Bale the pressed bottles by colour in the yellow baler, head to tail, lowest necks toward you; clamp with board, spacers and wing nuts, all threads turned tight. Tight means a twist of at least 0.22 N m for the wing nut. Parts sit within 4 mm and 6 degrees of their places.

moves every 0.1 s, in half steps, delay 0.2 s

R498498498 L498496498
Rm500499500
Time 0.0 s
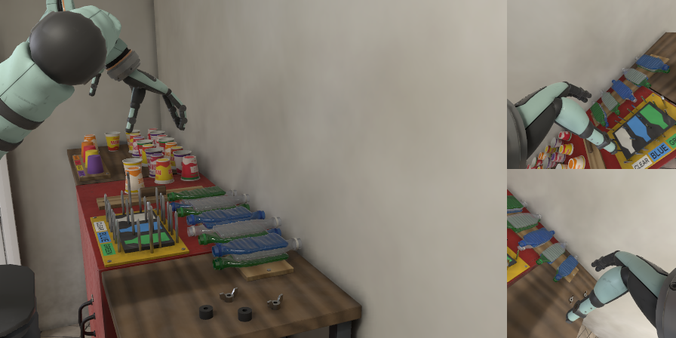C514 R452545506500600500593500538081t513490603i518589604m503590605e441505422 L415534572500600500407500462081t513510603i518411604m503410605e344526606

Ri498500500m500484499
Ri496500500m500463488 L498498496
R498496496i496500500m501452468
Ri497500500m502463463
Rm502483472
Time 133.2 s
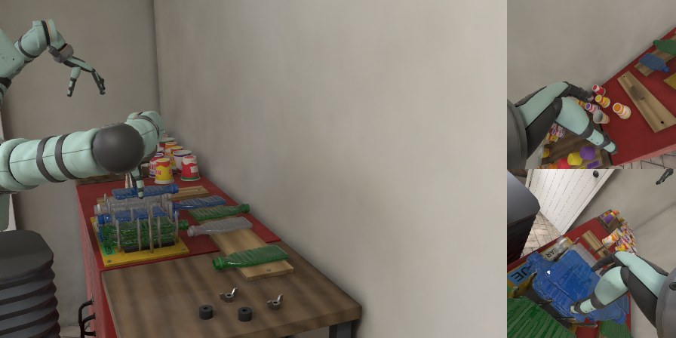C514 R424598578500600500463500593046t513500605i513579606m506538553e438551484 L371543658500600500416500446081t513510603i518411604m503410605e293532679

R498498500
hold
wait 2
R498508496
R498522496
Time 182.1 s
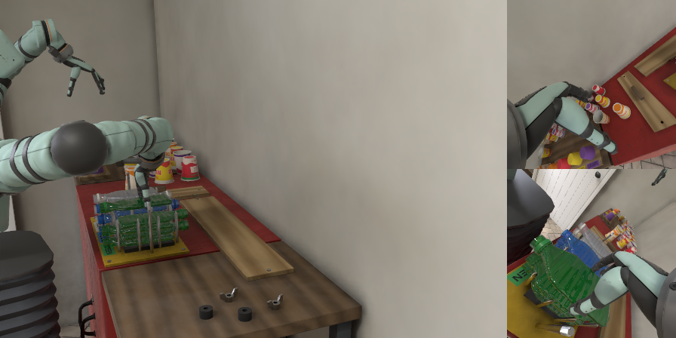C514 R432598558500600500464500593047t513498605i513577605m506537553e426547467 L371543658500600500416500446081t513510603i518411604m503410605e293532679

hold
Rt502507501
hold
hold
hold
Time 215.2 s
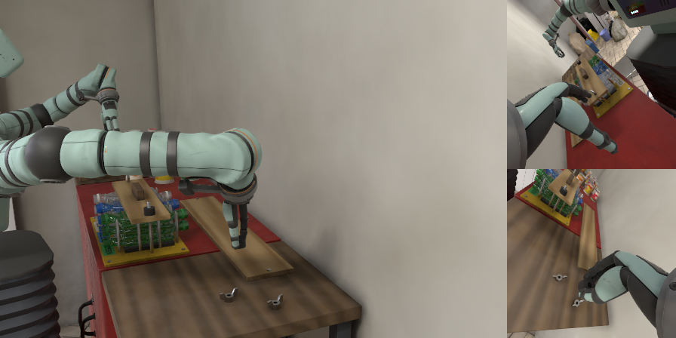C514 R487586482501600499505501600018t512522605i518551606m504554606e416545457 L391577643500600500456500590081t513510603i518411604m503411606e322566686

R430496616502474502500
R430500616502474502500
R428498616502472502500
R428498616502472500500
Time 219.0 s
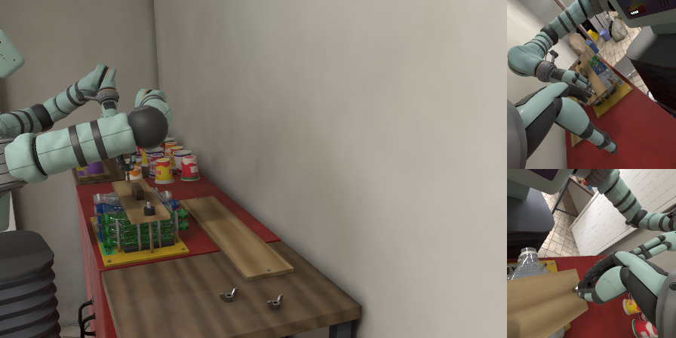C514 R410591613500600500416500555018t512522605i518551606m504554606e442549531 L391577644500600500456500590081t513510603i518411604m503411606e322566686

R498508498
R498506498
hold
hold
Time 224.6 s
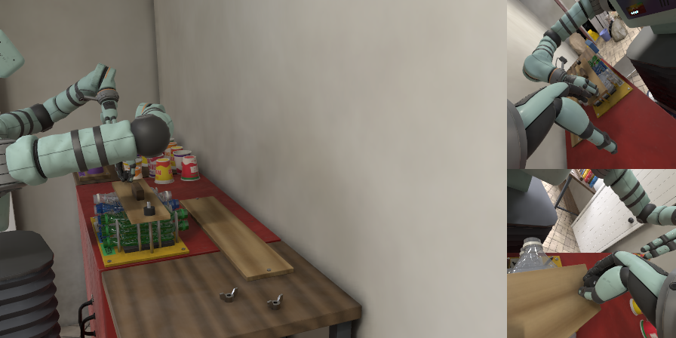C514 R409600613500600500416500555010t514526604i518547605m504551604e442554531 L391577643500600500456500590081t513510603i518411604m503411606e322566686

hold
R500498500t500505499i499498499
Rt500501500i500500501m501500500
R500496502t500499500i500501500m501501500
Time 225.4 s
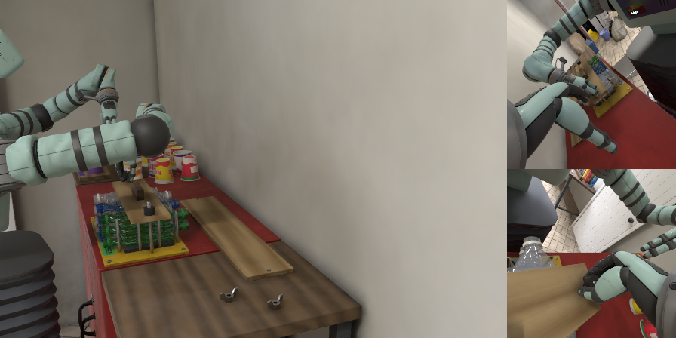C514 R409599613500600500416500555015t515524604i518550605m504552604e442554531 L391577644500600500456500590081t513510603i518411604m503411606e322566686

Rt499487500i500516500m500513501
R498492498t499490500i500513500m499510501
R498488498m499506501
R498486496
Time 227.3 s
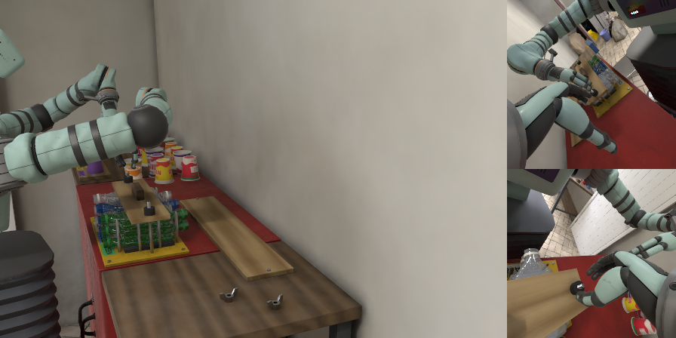C514 R414586606500600500418500558029t513520603i518561604m503563605e442547522 L391577644500600500456500590081t513510603i518411604m503411606e322566686

R564498389500512500500t500497501i500501501 L500496496500500500500
R564498391500514500500
R564498393498514500500
R564498393498514500500
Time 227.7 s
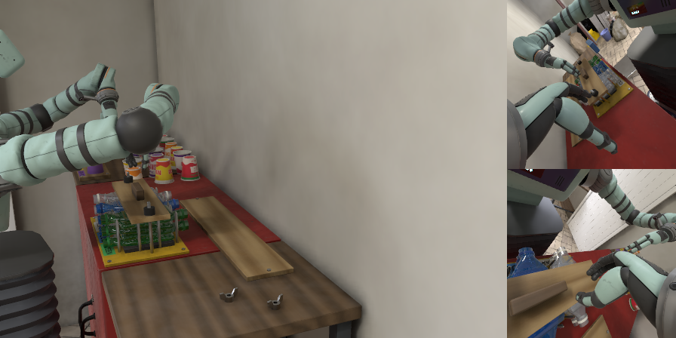C514 R428585583500600501425500566036t513515604i518564605m503563605e441547497 L391577643500600500455500589081t513510603i518411604m503411606e322566686

R564498391498514500500
R564498391498514500500
R562500393498514500500
R564500393498514500500
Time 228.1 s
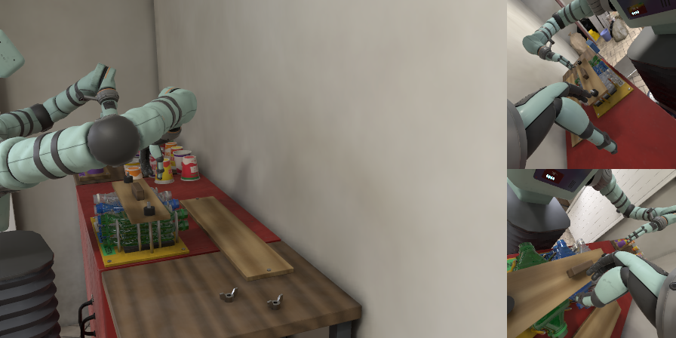C514 R440584562500600501432500573036t513515605i518563606m503563605e433546476 L391577643500600500455500589081t513510603i518411604m503411606e322566686

R564498393498514500500
R564498393498514500500
R564498393498514500500
R564498391498514498500
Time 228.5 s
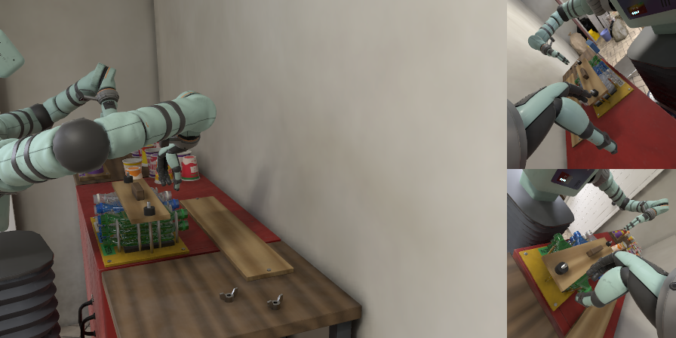C514 R455584539500600501440499580036t513515605i518563606m503563605e424545465 L391577643500600500455500589081t513510603i518411604m503411606e322566686

R564498391498514498500
R564498393498514500500
R562502393498514500500
R562512395498514500500
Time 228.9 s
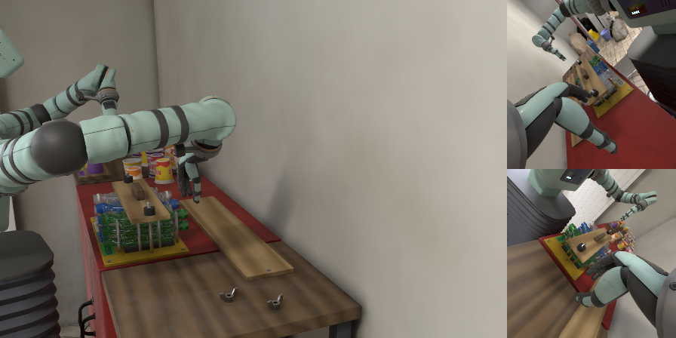C514 R469584515500600501449499586036t513515605i518563606m503563605e420545461 L391577643500600500455500589081t513510603i518411604m503411606e322566686

R559528401498512500500e525508523
R546560420496510498500e527520519
R533586444496508498500e525530517
R518592467
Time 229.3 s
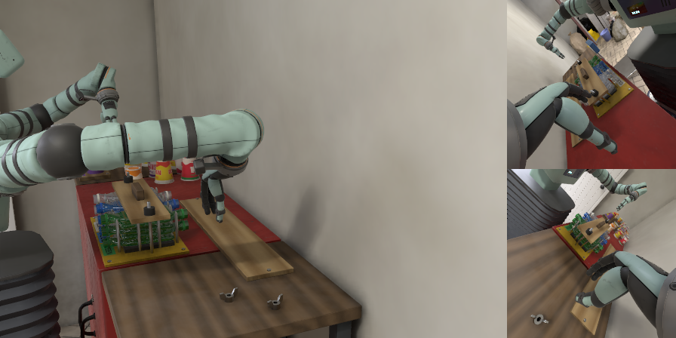C514 R482589493500600502458498591036t513515605i518563606m503563605e424548464 L391577643500600500455500589081t513510603i518411604m503411606e322566686

R505580486
R498556498
R496532502
R496514500
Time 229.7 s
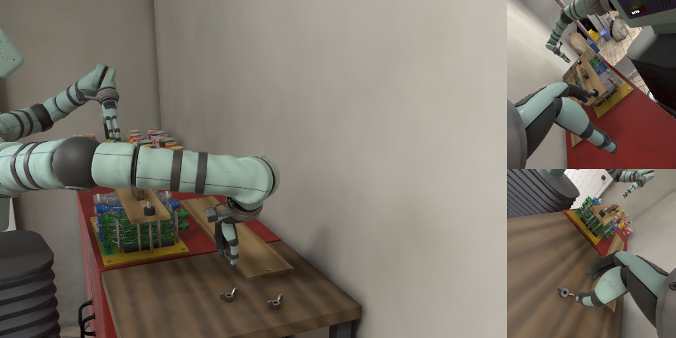C514 R486610487500600501460499592036t513515605i518563606m503563605e427554465 L392577643500600500455500589081t513510603i518411604m503411606e322566686

hold
hold
hold
hold
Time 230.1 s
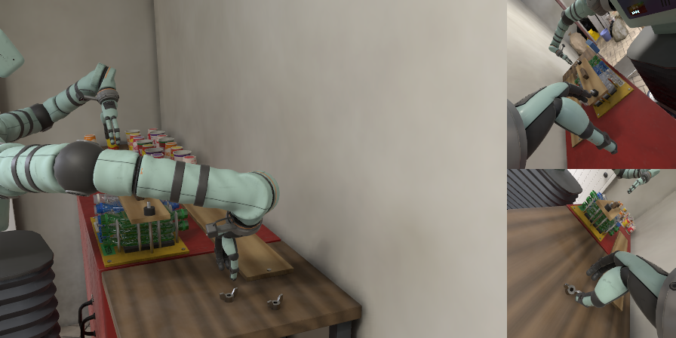C514 R486612487500600500460500592036t513515605i518563606m503563605e427555465 L391577643500600500455500589081t513510603i518411604m503411606e322566686

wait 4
R496494504
hold
hold
R496496502
hold
R496498502
R496508502500494500500
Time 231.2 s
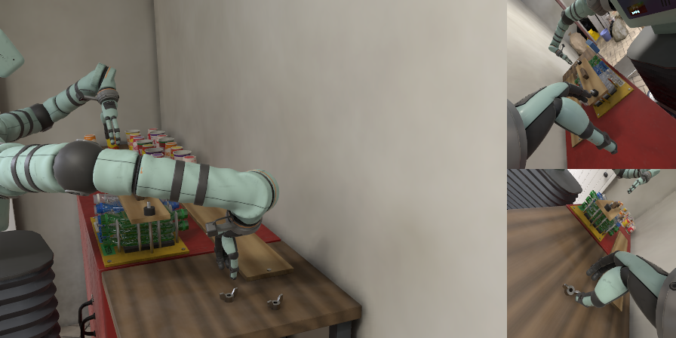C514 R486612487500600500460500592036t513515605i518563606m503563605e427554465 L391577643500600500455500589081t513510603i518411604m503411606e322566686

R496520500500486500500
R496538500500478500500
R496554502500472498500
R498548502500480498500
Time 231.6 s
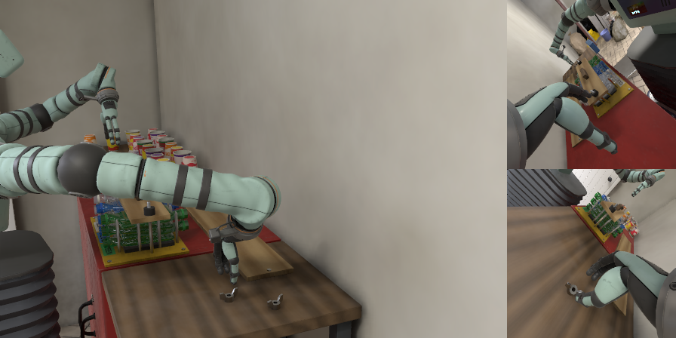C514 R486619487500600500448500586036t513515605i518563606m503563605e429557468 L391577643500600500455500589081t513510603i518411604m503411606e322566686

R496532500
R496514500
hold
hold
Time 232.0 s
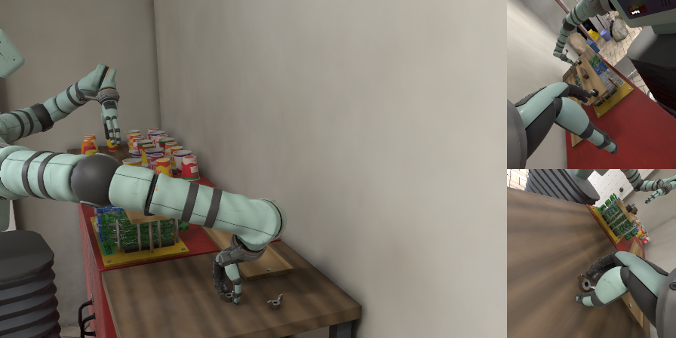C514 R486626487500600500443500582036t513515605i518563606m503563605e432562470 L392577643500600500455500589081t513510603i518411604m503411606e322566686

hold
Rt500503500i500497500m500498501
Rt500506500i500494500m500496501
Rm500495500
Rt500505500i500494500m500494500 L496498500
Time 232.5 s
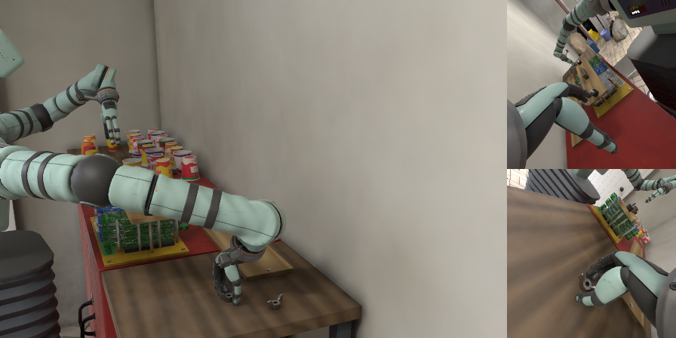C514 R486625487500600500443500582032t513517605i518561606m503562606e432562470 L392577643500600500455500589081t513510603i518411604m503411606e322566686

Rt500505500i500494500m500494500
Rt500505500i500494500m500495500
Rt500505500i500494500m500494500
Rt500505500i500494500m500494500
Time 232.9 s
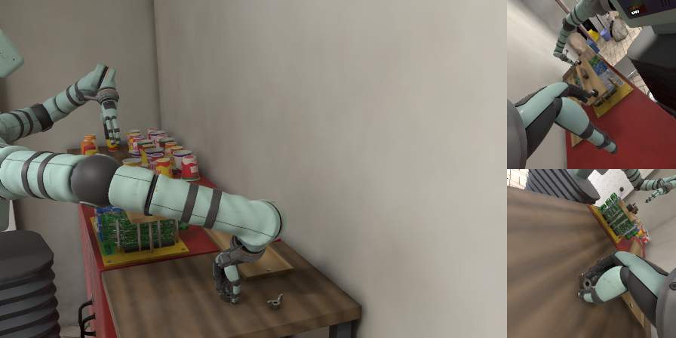C514 R486625487500600500443500582017t513524605i518553606m503554606e432562470 L391577643500600500455500589081t513510603i518411604m503411606e322566686

Rt500500499i500498500m500494500
Rm500494499
Rt500506499i500496499m500499499
Rt501511498i500493498m500499499
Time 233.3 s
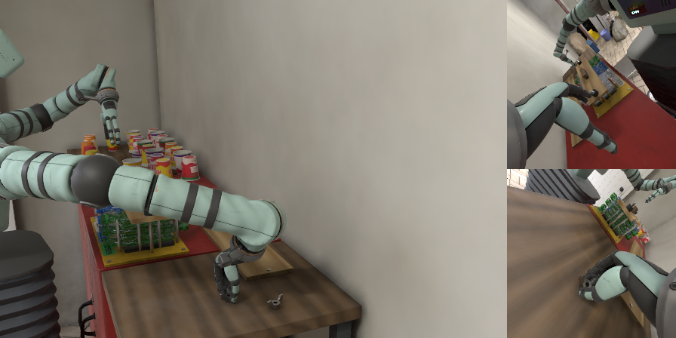C514 R486625487500600500443500582014t513523605i518551606m503549606e432562470 L391577643500600500455500589081t513510603i518411604m503411606e322566686

Rt500512498
Rm500498499
hold
Rt501509497m501496498
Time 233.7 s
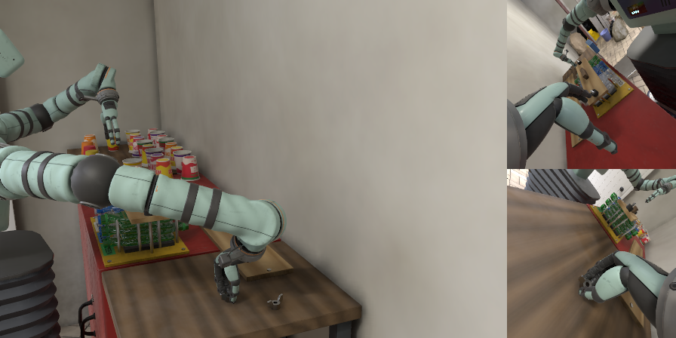C514 R486625487500600500443500582012t512526605i519550606m503550606e432562470 L391577643500600500455500589081t513510603i518411604m503411606e322566686

Ri499493497
R496494500
R496484500
R496468502t502510498i499495499m500497499
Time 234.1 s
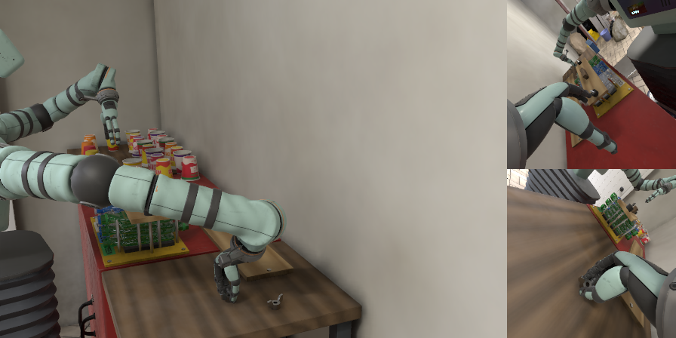C514 R486625487500600500443500582012t512525604i518549605m504550605e432562470 L391577643500600500455500589081t513510603i518411604m503411606e322566686

R496442502
R496418502
R496398502
R494386504t502510497i499492497
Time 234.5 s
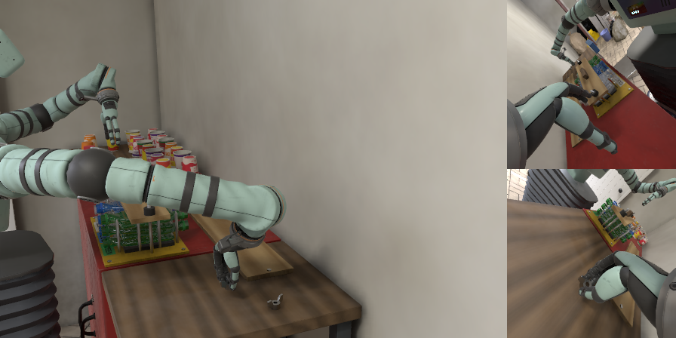C514 R486611487501600500443500582012t513526605i518550606m504550606e430557469 L391577643500600500455500589081t513510603i518411604m503411606e322566686

R483386523500498500500t502511497i499491497m500496498
R467396548500496502500t502512496
R450426575500492502500
R437460599500490500500
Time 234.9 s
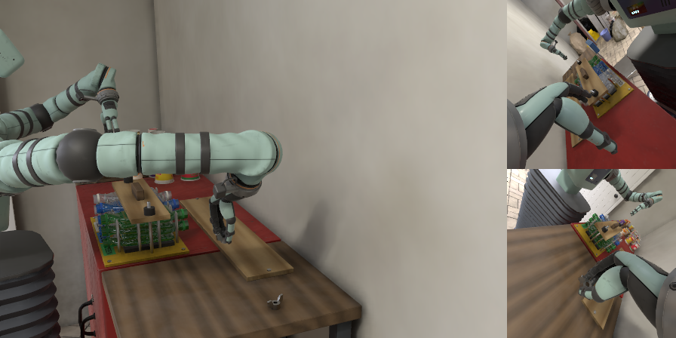C514 R481588495501600500442500581011t513526605i518550606m503550605e426548467 L391577643500600500455500589081t513510603i518411604m503411606e322566686

R430482610500490500500
R430494614502490502500
R430498614502490502500
R428498614502490502500e513492519
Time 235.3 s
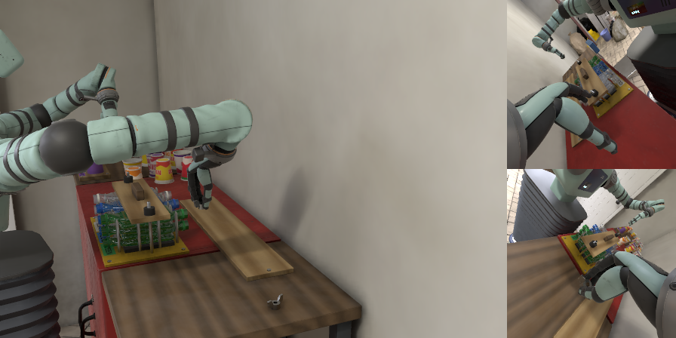C514 R467585519501600499435501576011t514526604i518550606m503550605e423545464 L391577643500600500455500589081t513510603i518411604m503411606e322566686

R428498614502490502500e521494527
R428498614502490500500
R428498614504490500500
R428498614504490502500
